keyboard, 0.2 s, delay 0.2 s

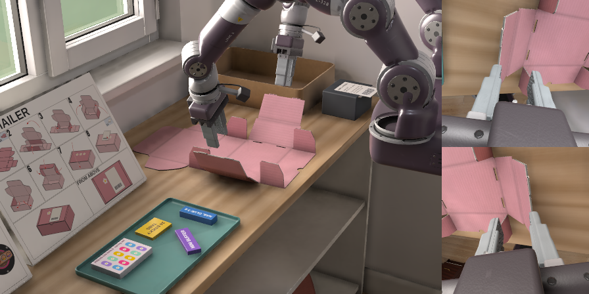R 158 722 1900, -16 94 -30, 44 34 83, 35. L -24 722 1553, 16 94 30, 44 -34 83, 35. Base. Camera 877, -1 44 90, 100 2 0

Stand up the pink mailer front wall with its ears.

R> d1 r1 L> d1 r1
